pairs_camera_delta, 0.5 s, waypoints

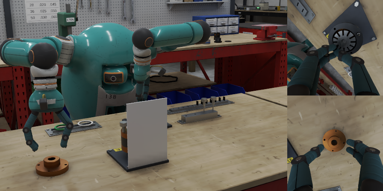R -254 129 1030, 4 99 11, -98 6 -19, 58, tips 0 -38 145, 12 37 146, -12 37 146. L -8 8 1397, -2 84 54, -24 52 -82, 0, tips 0 5 144, 12 -5 146, -12 -3 145. Base. Camera 1320, -2 -97 -26

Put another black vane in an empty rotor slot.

R: position x=+0 y=+0 z=+0 grip=+1 thumb thumb_x=+0 thumb_y=+0 thumb_z=+0 index index_x=+0 index_y=-1 index_z=+0 middle middle_x=+0 middle_y=+0 middle_z=+0 | L: position x=+0 y=+4 z=+1 rotation rx=+0.0 ry=+0.0 rz=+0.0 thumb thumb_x=+0 thumb_y=-4 thumb_z=-2 index index_x=+0 index_y=+6 index_z=-2 middle middle_x=+0 middle_y=+3 middle_z=-1
